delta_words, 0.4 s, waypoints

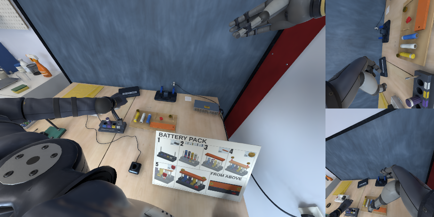R 211 69 386, -78 57 24, 29 0 96, 96, tips 15 -12 123, 21 106 124, 4 106 125, -13 107 122, -28 104 102. L -272 486 495, -48 77 43, -65 2 -76, 22, tips 15 -21 124, 15 -73 126, 6 -44 74, -10 -40 66, -22 -39 60. Base. Head 29 46. Camera 680, 0 72 70, 100 0 0

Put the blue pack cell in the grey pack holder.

R right 0 L right 81 down 9 away 19 tipnear 2 cw 25 tipright 1 open 1t499499500i500500500m499500500l501500499 B500500500
